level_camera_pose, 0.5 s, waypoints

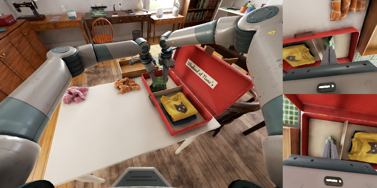R 170 486 594, 13 99 4, 31 0 -95, 3. L 85 486 568, 33 94 11, -31 0 95, 3. Base. Head 0 48. Camera 584, 0 75 67, 100 0 0
R543622399513599504531500405003 L521622392533594511469500595003 B500500500 E500500

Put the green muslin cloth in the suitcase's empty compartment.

R539631409513599500530496405005 L518631402532595507470503595000
